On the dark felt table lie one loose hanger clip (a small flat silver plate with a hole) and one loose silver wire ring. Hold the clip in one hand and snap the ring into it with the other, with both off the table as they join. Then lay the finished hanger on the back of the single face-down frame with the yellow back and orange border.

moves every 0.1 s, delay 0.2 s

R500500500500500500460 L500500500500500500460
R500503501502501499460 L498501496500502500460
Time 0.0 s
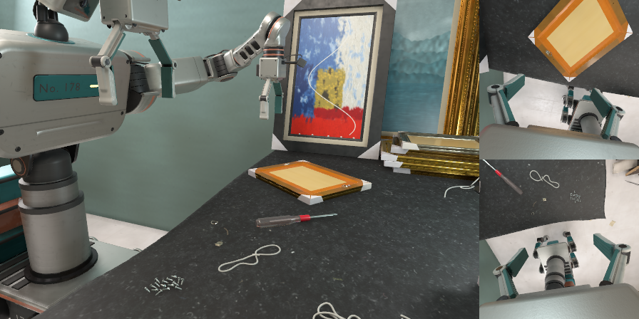C515 R457511390500600500462500407144e402459327 L525533506500600500462500407144e483494574

R501507502505502496460 L496503490500505500460
R502513504510503493460 L492505480500510500500
R503519505514504489460 L488507471500514500460
R504524507517505487460 L486509464500517500460
R504526508519506486460 L484509461500519500460
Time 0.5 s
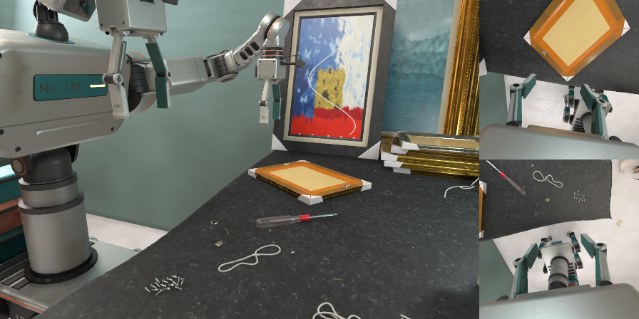C515 R458514391506599508460510409078e401465321 L523534501500600500454500411104e485494571

R504526509520507485460 L484510461500520500460
R504526508520507485461 L484511461500520500460
R504526508520506485500 L484511460499520500500
R504526508520506485500 L484511460499520500500e515511471
R504526508520506485500 L483511460500519500500e515513469
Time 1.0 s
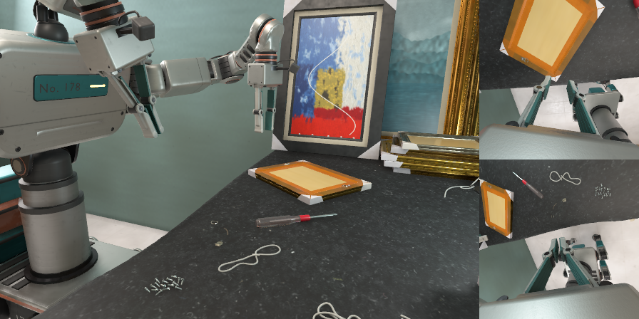C515 R459525394528591532458541420006e391485308 L517538485500600501432501427028e491496562

R504526508520506485500 L484511460500519500500e514512468
R503525508520506485500 L484512461500519500500
R503525508520506485500 L484512461499520500500
R503525508520506485500 L483513461499520500500
R503525508520506485500 L484513460500520500500
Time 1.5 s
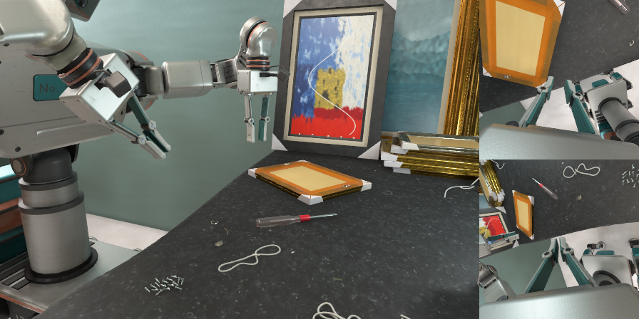C515 R461536397549571551463570438006e377504300 L510543469500600501415500448028e496500549

R503525507520507485500 L484513460500519500500
R503525507519507485500 L484513460500519500500e508516462
R502524507518507486500 L485513462499519500500
R501522507517506487500e475537504 L485513465499518500500
R500520507516505488500e477539507 L487512469499516500500
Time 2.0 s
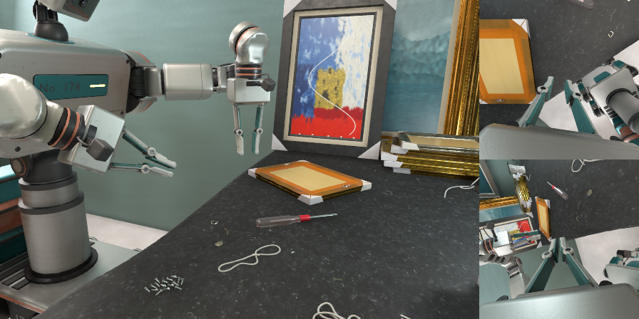C515 R463545400565547560473588461006e364518298 L504547455500600501404500471028e499504537

R499517506513505489500e480540509 L489510473500513500500
R500515505510505491500e482541511 L491509478500511500500
R500513504509505492500e482542513 L492509481500509500500
R500512504508504493500e480547518 L493508483499509500500
R499512504508505493500e475555525 L493507483499508500500
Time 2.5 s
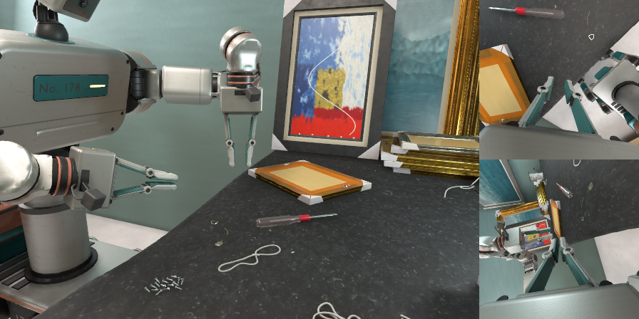C515 R463553403575523562486597481006e354536302 L499552442500600501400500492028e500511523

R499512503507506494500e469562533 L492508482500509500500
R498513502507508494500e465564541 L492509481500509500500
R497514501507509494500e462562546 L492509481500510500500
R496516501506510494500e459561554 L492510480500510500500
R494517502505513495500e452565572 L491512477500511500500
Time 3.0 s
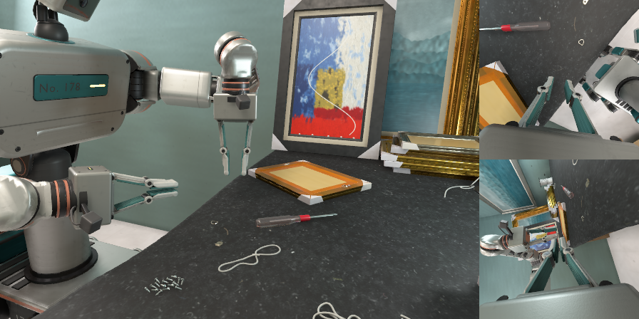C515 R462557404581511558493599491006e346554311 L496555436500600500400500503028e500514517

R492519503505516496500e444565592 L489515473500513500500
R488521503504519497500e437560616 L487519469499515499500
R486524502503522498500e433547636 L485526466499517500500
R485527501502525499500e435529648 L487529468499516500500
R485529500501526499500e443509649 L490529474500513500500
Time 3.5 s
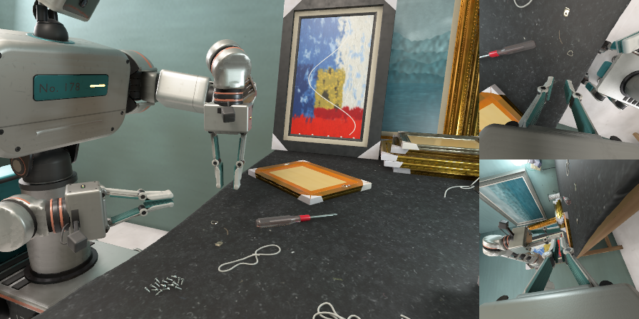C515 R459565405592501539500600500006e322583350 L491562424500600500403500523028e498522504

R488529500500524500500e457493630 L493524484500509499500
R492527499499521500500e472485603 L496519491
R496523499499515500500e486486569 L498512496
R500519498500510500500e495492541
R502514498
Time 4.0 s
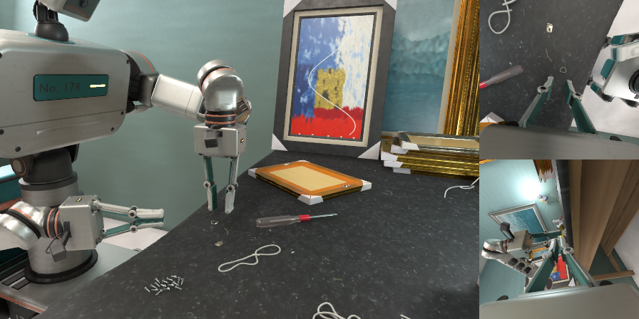C515 R455575405599500511500600500006e306585393 L489571417500600501406500535028e494530497

hold
L501500500
hold
hold
hold
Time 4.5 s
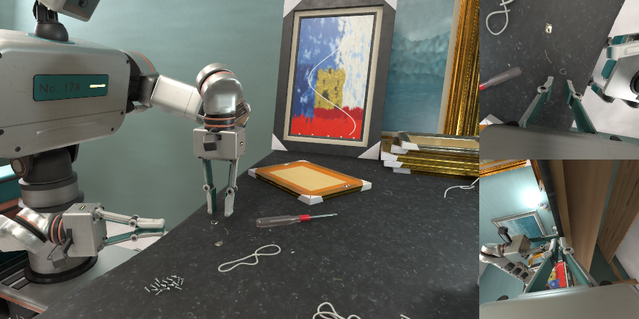C515 R455579404600500505500600500006e305583403 L489572417500600500406500535028e494532497

L499500500500500500472
R501500500 L499502499500502500500
R502500499 L498504499500503500500
R504500498 L497505498499504500500
R505500498e506502508 L497505499499504500500e499502501
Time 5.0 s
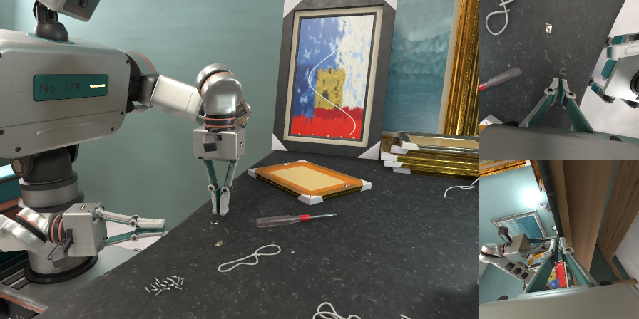C515 R455579404600500505500600500006e306583403 L488573417500600500407500537000e493532497

R506500498e507502510 L498505499e501499502
R507500498e507503510 L499506500500502500500e501497502
R507500497e507503506 L500506500
R500500500 L500500500500500500500
hold
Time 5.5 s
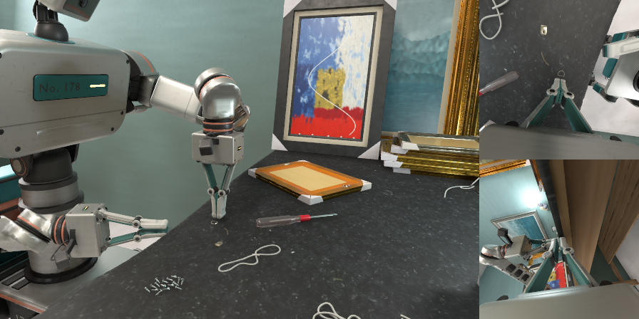C515 R457579404600500505500600500005e308584405 L487575416500600500408500540000e493533497

hold
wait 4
L500501500
L500504500
L500506500
L500507500
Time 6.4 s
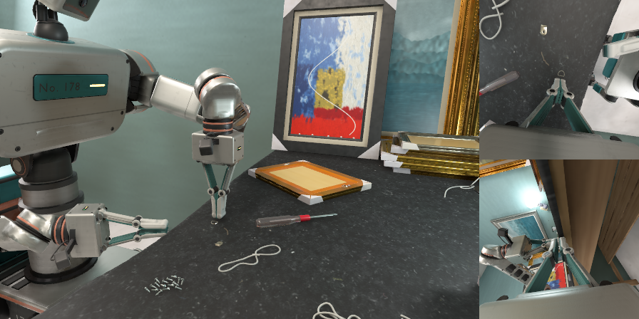C515 R457579404600500505500600500006e307583406 L488574416500600500408500540000e493532498

L500507500
L500507500
L500500500
hold
hold
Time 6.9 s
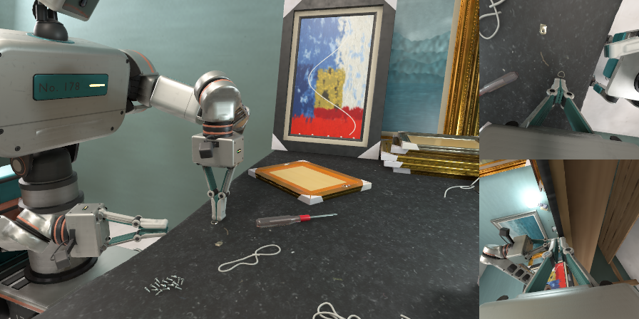C515 R457579404600500505500600500006e307583406 L488576416500600499408501540000e493533498

hold
hold
hold
L500500498500501500500
L499500496500503500500
L499500493500508500500
